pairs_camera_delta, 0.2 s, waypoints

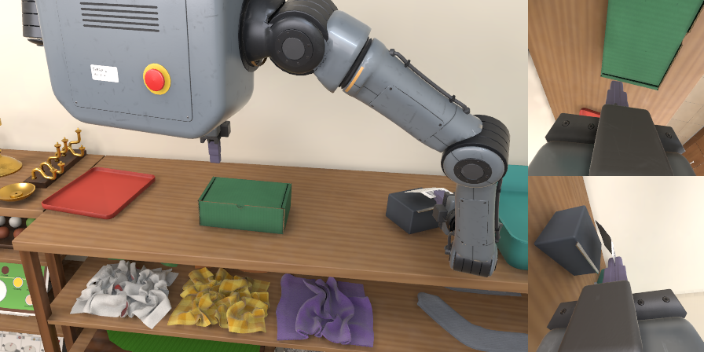R 457 52 1196, 0 -40 92, 1 -92 -40, 0. L -138 -51 1311, 1 83 55, -17 55 -82, 0. Base. Camera 1544, 1 -90 -43

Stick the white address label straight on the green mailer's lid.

R: position x=-44 y=-13 z=-6 rotation rx=-0.3 ry=+2.1 rz=+1.1 grip=+1 | L: position x=+4 y=+1 z=+1 | base forward=+0 left=+0 turn_left=+0.0
